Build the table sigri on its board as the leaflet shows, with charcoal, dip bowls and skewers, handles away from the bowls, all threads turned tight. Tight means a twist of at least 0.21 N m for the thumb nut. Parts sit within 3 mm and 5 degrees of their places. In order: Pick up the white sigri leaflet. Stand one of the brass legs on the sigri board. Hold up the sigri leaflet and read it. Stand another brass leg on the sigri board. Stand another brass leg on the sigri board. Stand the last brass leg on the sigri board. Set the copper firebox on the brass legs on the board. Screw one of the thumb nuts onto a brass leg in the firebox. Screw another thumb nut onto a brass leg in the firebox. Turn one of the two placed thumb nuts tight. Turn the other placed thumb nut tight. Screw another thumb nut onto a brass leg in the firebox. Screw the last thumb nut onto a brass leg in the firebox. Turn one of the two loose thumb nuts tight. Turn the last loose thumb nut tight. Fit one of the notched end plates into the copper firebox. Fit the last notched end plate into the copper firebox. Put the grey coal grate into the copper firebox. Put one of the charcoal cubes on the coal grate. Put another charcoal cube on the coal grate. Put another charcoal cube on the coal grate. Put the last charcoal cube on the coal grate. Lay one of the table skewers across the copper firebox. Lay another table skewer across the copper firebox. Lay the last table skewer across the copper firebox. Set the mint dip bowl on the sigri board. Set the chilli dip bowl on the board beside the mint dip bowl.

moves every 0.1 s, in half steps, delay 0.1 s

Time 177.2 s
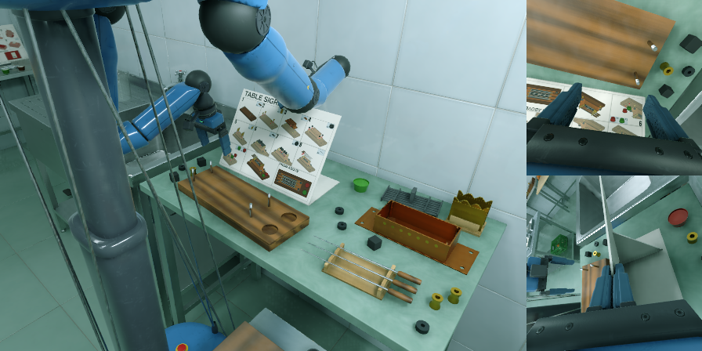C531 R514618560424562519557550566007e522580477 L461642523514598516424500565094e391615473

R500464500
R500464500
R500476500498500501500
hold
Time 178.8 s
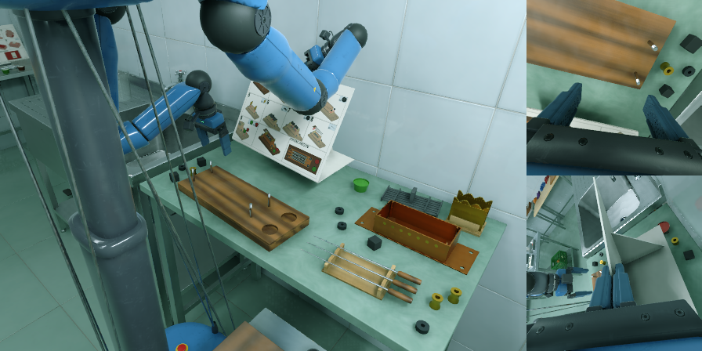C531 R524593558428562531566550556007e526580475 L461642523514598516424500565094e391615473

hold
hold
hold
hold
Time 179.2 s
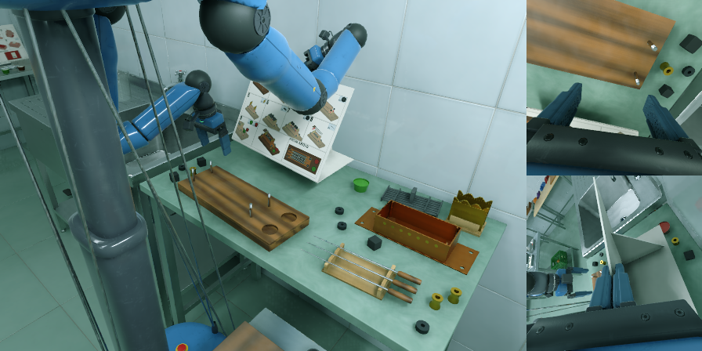C531 R524593558427562530566550556007e526580475 L461642523514598516424500565094e391615473

hold
B500500497
B499502488
R500496498 B497504475
B496506462
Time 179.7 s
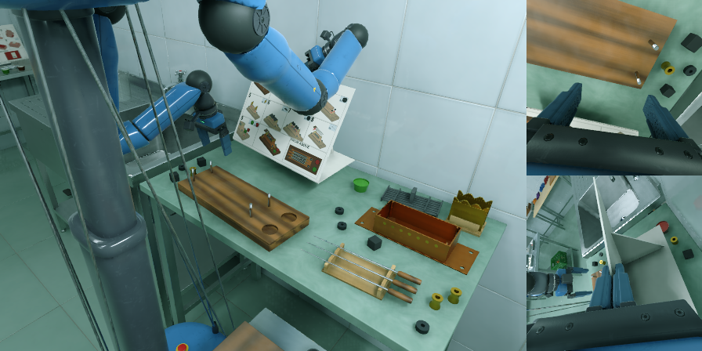C531 R526593556428562532567550555007e527580473 L462642523514598516425500567094e391615474

B496508452
B495510443
B494511435
B493511430
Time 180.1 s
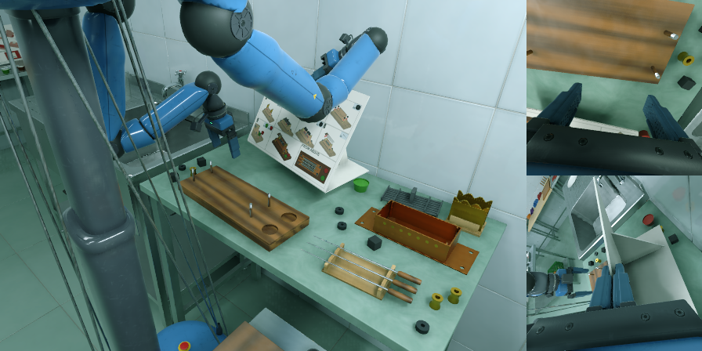C531 R539593543433562542574550545007e528580460 L471642519516598514436500577094e394615480

B493512427
B494512427
B494512429
B494510435
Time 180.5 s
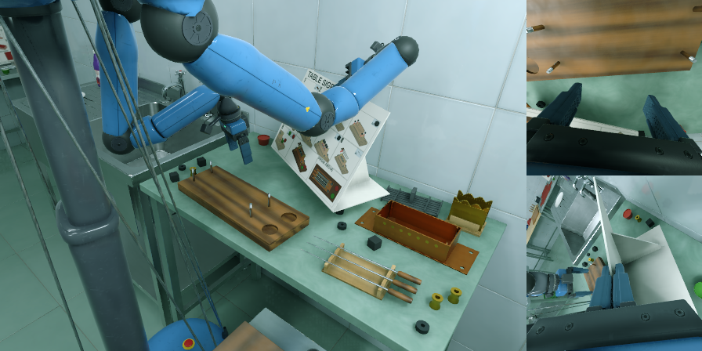C531 R555593518444562556582550527007e526580440 L483642510519598510454500589094e400615490

B495509442
B496508451
B496506461
B497504473
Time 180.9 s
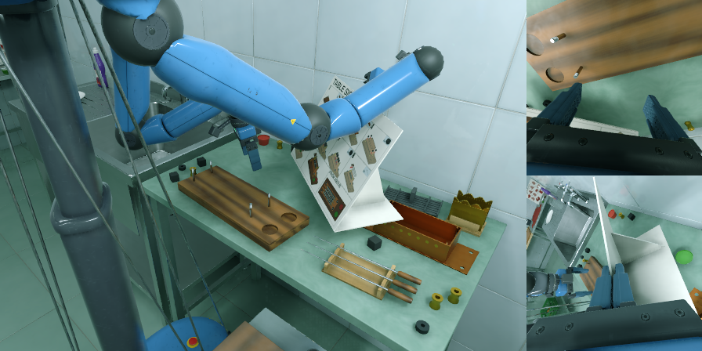C531 R564593496455562565586550512007e521580425 L491642501520598506471500596094e406615496

B499502487
hold
hold
hold
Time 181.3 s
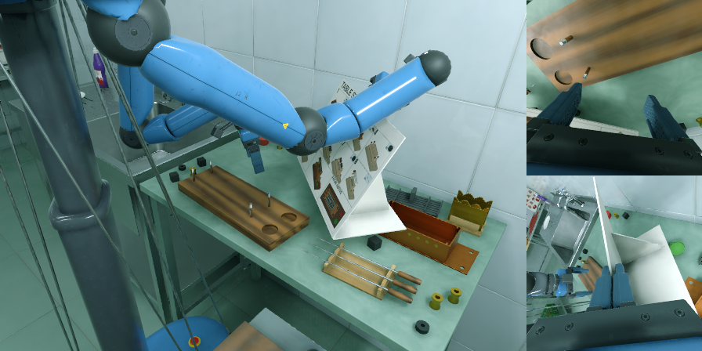C531 R565593489459562567586550507007e519580420 L493642498521598505476500597094e408615498

hold
hold
L501500504500500500496
L513508532500496498500
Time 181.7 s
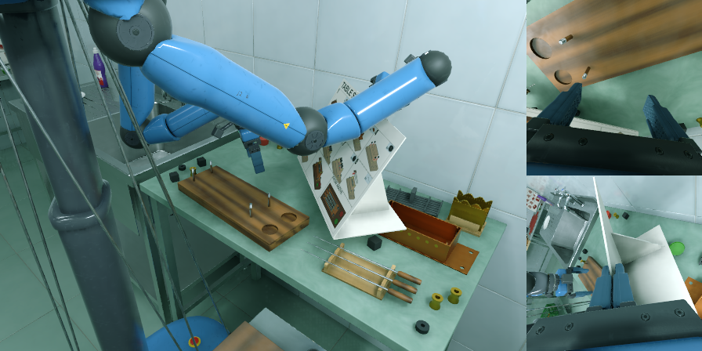C531 R565593489459562567586550507007e519580420 L494642498521598505476500597094e408615498

L526516564501492496490
L535520585501488494500
L539522594503486495484
L540522596503488495500
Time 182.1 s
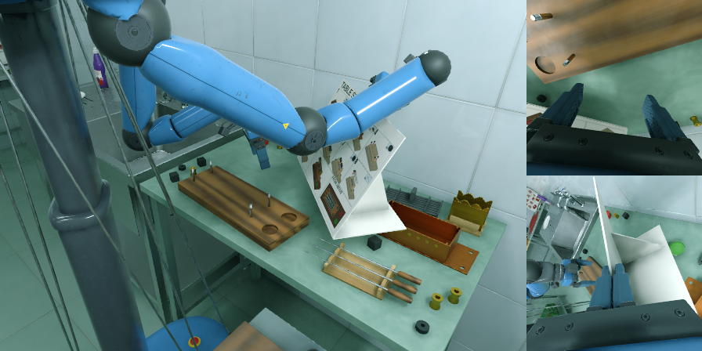C531 R565593489459562567586550507007e519580420 L499645510523597506471500596084e411616495

L540522598503488495495
L538522598503486495500
L538522598503486495494
L540522598503488495500
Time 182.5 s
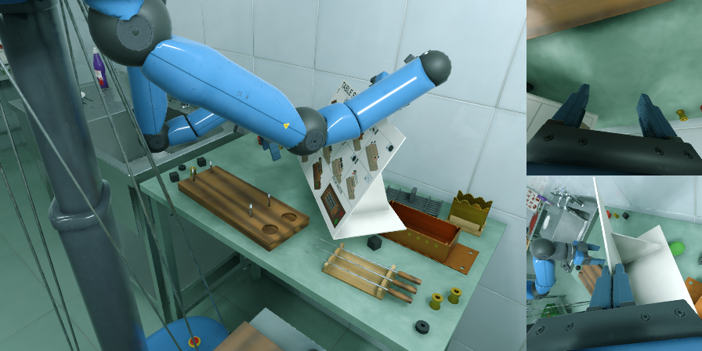C531 R565593489459562567586550507007e519580420 L508650532525596510462500592073e422617495

L540522598505488495495
L538522598506486493500
L538522598504486493494
L540522598503488495500
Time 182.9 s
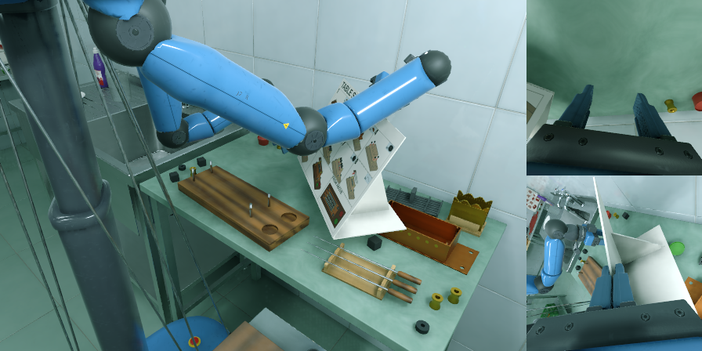C531 R565593489459562567586550507007e519580420 L516656553528595515453500588062e434616502

L540522596505488495494
L540522596505486495500
L538520596503486495496
L536518589503488495500
